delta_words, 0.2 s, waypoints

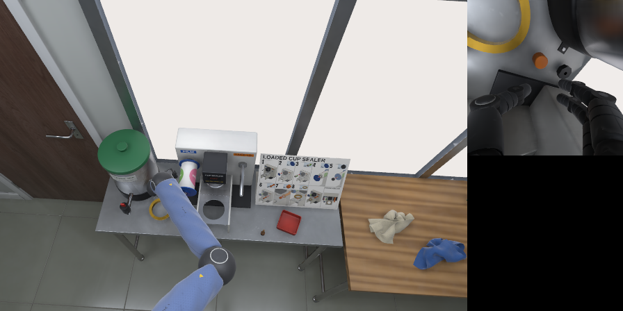R -254 1478 690, 16 87 47, -42 -37 83, 49, tips 0 -38 176, 15 34 178, -15 34 177. Base. Camera 1550, 2 86 50, 100 -3 0

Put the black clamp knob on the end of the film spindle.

R right 3 away 26 tipnear 5 ccw 4 tipright 4 open 1t500500500i500502500m500502500 B500500500
